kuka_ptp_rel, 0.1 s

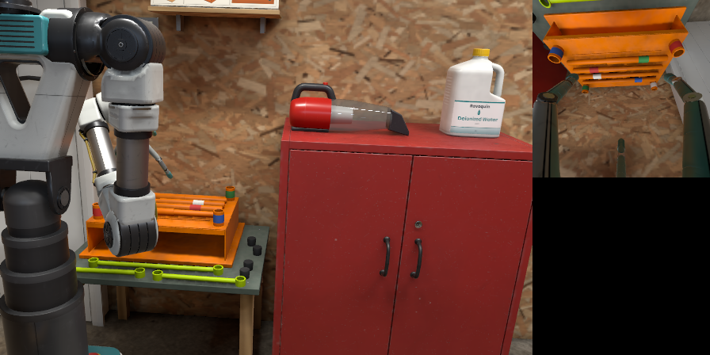R joints 4 -1 -40 135 -30 -92 -31, 518 -67 805, 73 0 -68, 37 84 39, 175, tips 0 -96 200, 83 48 200, -83 48 200. Torso joints 261. Base. Camera -821 -520 1154, 96 6 -28, 7 -100 3

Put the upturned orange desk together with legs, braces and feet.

PTP_REL {A1 0.32, A2 -0.08, A3 -0.24, A4 0.46, A5 -0.37, A6 -0.21, A7 -0.16}
SET_torso({t1 -8.8})
